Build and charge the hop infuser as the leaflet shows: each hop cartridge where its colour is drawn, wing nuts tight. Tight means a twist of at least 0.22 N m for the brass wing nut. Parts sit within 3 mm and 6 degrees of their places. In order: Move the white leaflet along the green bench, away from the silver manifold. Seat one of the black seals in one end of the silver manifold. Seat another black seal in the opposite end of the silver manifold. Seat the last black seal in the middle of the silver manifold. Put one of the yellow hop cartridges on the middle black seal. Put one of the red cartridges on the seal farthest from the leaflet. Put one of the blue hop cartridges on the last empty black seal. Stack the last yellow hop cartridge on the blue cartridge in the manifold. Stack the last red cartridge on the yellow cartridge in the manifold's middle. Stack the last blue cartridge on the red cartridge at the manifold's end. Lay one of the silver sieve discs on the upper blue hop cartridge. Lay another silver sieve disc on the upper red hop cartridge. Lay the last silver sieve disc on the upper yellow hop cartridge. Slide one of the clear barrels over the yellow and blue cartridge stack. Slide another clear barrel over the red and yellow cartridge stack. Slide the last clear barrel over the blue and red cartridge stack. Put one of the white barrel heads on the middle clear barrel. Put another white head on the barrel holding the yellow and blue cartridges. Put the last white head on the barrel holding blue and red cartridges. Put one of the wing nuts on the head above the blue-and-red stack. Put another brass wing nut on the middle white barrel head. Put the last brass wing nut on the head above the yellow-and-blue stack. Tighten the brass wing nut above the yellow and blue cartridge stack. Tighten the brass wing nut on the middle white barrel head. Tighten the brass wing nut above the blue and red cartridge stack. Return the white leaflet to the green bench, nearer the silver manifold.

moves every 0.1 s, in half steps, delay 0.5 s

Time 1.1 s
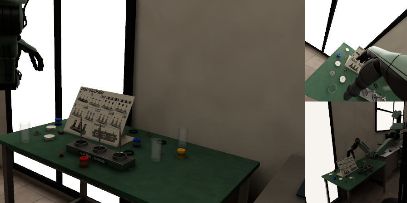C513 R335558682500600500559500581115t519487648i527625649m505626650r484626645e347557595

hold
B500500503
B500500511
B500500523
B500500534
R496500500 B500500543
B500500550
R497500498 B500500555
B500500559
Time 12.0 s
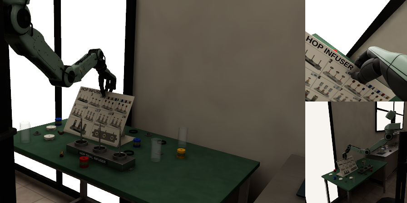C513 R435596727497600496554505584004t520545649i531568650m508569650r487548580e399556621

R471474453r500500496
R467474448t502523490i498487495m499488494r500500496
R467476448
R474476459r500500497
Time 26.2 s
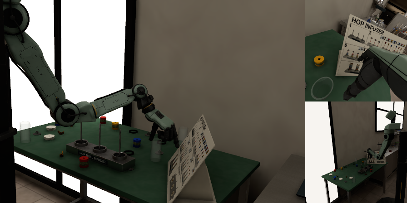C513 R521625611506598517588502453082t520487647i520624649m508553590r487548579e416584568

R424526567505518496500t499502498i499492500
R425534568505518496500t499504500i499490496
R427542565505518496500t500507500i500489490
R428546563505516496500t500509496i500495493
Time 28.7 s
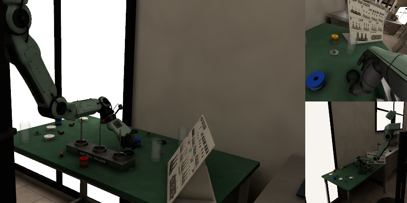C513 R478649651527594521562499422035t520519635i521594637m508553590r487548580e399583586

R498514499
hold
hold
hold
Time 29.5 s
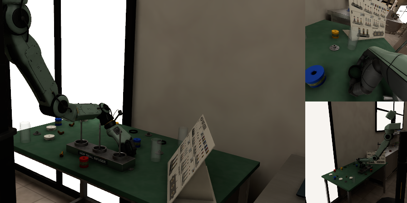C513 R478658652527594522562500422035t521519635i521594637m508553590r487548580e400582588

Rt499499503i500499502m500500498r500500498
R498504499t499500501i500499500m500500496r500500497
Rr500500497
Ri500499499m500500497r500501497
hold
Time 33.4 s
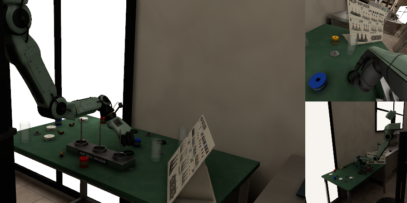C513 R478647652527594522562500422000t522543629i525563631m508552590r487548580e399584586

R500502500499500502500t499488503i498511503
Rt497490506i498509506
Rt497494506
hold
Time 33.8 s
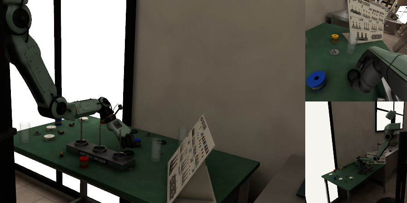C513 R478650652527594522562500422013t522534629i523579631m508552590r487548580e399583586

hold
R500502500
R501512498t501500500
R501522498499500497500
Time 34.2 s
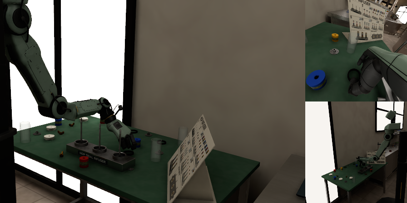C513 R478651652527594521562500422033t520520633i521593635m508552590r487548580e399583587

R500530500
R499530502
R500520500
R500512500
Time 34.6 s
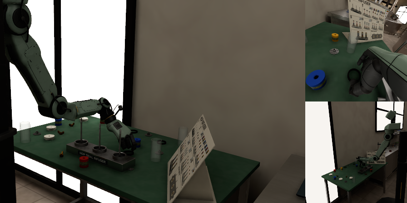C513 R478651652527594521562500422035t519519636i520594637m508552590r487548580e399583587

hold
hold
hold
R501510498t501503494i501497494
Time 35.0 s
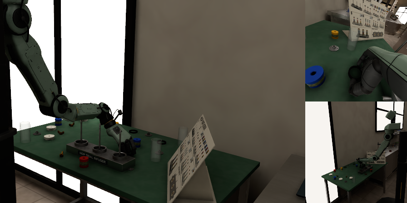C513 R478658652528594521562499422035t520519635i520594637m508552590r487548580e400582588

R501512498t501505494i501495494
R501512498
R500506500t499500502i500499501
Ri500499501m500500498r500500498
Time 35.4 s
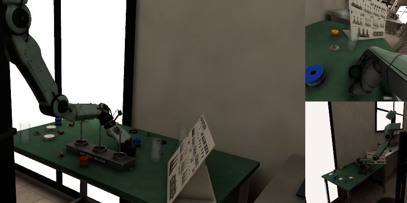C513 R478658652528594522562500422035t521519635i520594637m508552590r487548580e400582588

R498504499t500499502i500499500m500500497r500500497
Rm500500496r500500497
Rt499500500m500500497r500501497
hold
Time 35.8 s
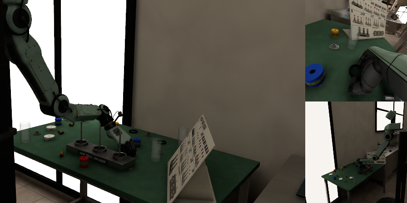C513 R478660652528594521562499422029t522523629i522590631m508552590r487548580e400582589

Rt499500500i500499499m500500499
R499506497
hold
Rt499501498i500499499
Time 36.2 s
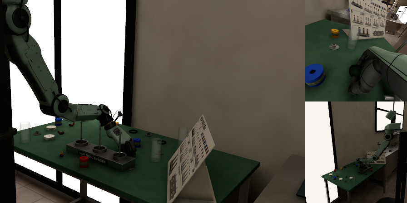C513 R478659652528594522562500422028t522523630i522589631m508552586r487549577e400582589

R499504497
R499496497
R500482500t500502500i500498500
R500464500
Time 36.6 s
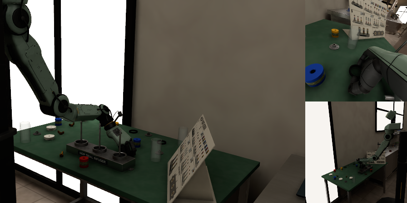C513 R478660652528594522562500422028t522524630i522589631m508553585r487549575e400582589

R500452500
R500452500i500498500
R500458500
R500476500
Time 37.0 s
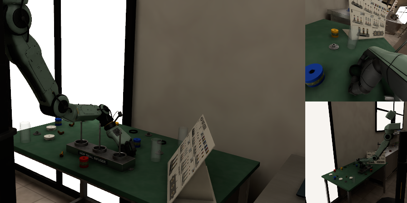C513 R478658651528594521562499422027t521524628i522588630m508553585r487550575e400582588

Rt501502500i500498500
hold
hold
R500488500500496500500
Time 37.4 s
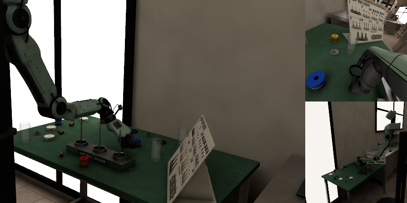C513 R478648651528594521562499422025t522525629i522587630m508553585r487550575e399584586

R496472500500492500500i500498499
R484452499501486498500
R471434498501480498500
R453428496501476498500
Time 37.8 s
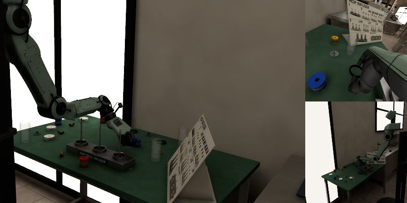C513 R478647651528594521562499422024t523526629i522586631m508553585r487550575e399584586

R438428496503472499500
R427434499503472499500
R420438499501472498500
R416444498501470498500
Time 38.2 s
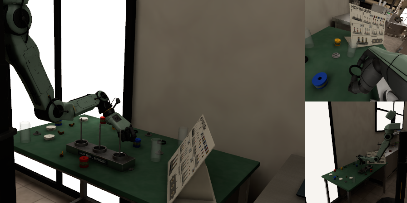C513 R475639651526594524569499427024t523526629i522586630m508553585r487550575e397586583

R411450498503470499500
R408456498502470501500
R405460496502470501500
R404468498503470499500
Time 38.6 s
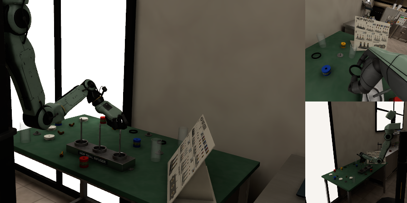C513 R461623651522593530582500443024t523526629i522586630m508552585r487550575e389591572

R404476498502470501500
R411492498502474501500
R425506499502478501500
R452518500501484503500
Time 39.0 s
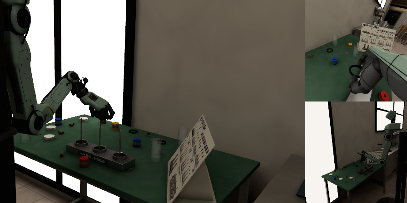C513 R441612651515592536593499463024t523526629i522586630m508552585r487549575e381594563

R481524500501490503500
R494518501
hold
hold
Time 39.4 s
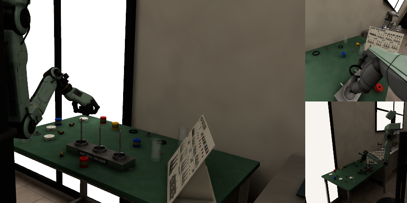C513 R421608650508591539598499482024t523526629i522586630m508552585r487549575e377596553

hold
R500500500
hold
hold
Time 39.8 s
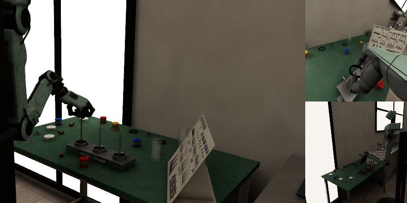C513 R416612650505591540599500488024t523526629i522586630m508552585r487549575e376596548

R500508500
R500516500502500501500
R500522500
R498528499
R500540500
R500550500
R500558500
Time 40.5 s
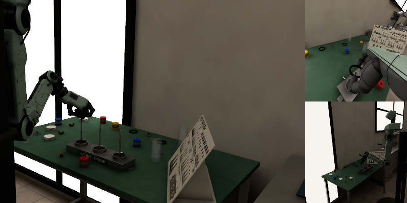C513 R416613650505591540599500488024t523526629i522586630m508552585r487549575e376596548

R500560500
R498562499
R499560497
R501554498
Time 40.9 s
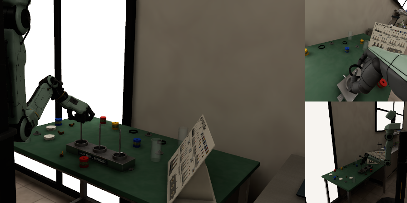C513 R416619650504591541599500488024t523526629i522586630m508552585r487549575e376596545

R500544500
R500532500
R500520500
R500510500
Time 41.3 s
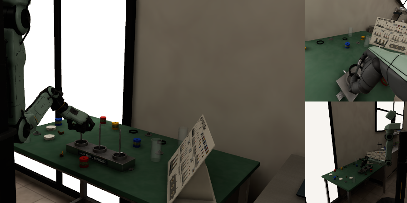C513 R416633651504591541599500488025t523526629i522587630m508552585r487549575e376596542

hold
hold
hold
R498500499496500500500t499502499i500498500
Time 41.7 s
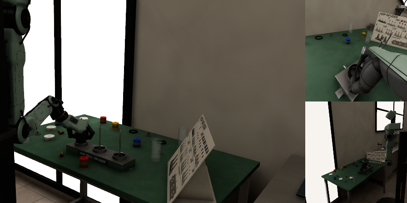C513 R416643650504591541599500488026t523525630i522588630m508552585r487549575e375596541

R498502499490500501500t500501500i500499500
Rt500499500i500500499
R500500500497500501500i500501500
Rt500499500
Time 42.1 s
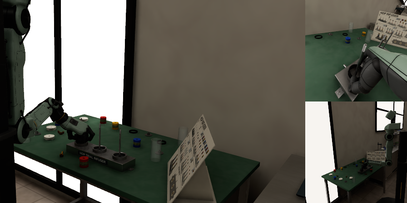C513 R416644650504591541599500488027t523525630i522588631m508552585r487549575e375596541

Rt500498500i500502502
R500498500t498495504i498505506
R500494500t496495506i498504506m500500502r500499502
R500490500t496497505m500500504r500499503
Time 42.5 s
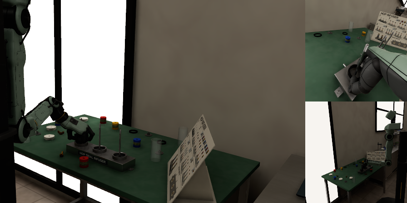C513 R416645650504593537599500488028t523524630i522589631m508552585r487549575e376596543

R500486500i500500501r500499503
R500488500m500500503r500500502
R500492500t501500500
Rt502500500r500500501
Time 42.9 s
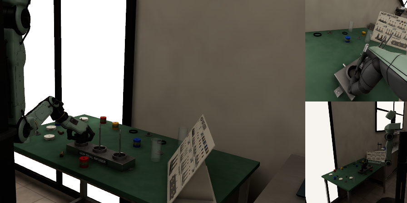C513 R416644650504593537599500489034t522520632i521593635m508552585r487549575e376596543

hold
hold
R500488500
R501474498
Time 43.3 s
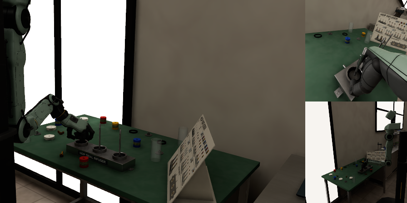C513 R416642650504593537599500489036t519518636i520594637m508552589r487548579e376596543

R500452500
R500434500
R500420500
R502416501
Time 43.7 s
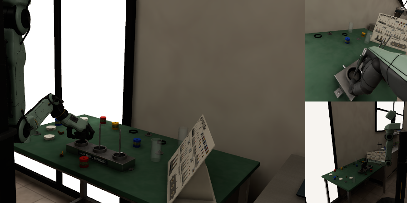C513 R416641650504593536599500489036t520518636i520594637m508552589r487548579e376596543

R506428509498498499500
R514446519498494499500
R532464542500492500500
R551476561500490500500
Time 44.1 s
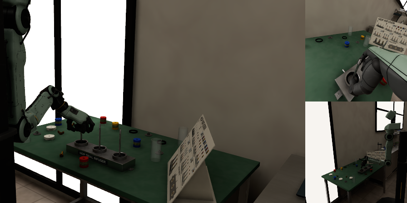C513 R416629650504593537599500489036t520518636i520594637m508552589r487548579e376596544

R561488572498488499500
R563496576498488499500
R565504577500488500500
R563512576501488498500
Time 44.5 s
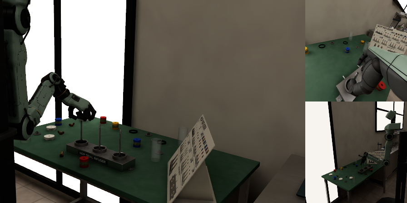C513 R418615653503593536600500492036t520518636i520594637m508552589r487548579e376596550

R561522575501488498500
R559530571501488498500
R549540560501488498500
R537546545503490499500
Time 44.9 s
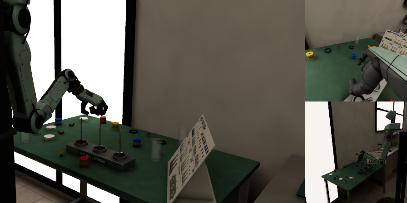C513 R431613669500594535600500501036t520518636i520594637m508552589r487548579e381594565

R522538526503494499500
R509528508501496498500
R502514501
R498506499
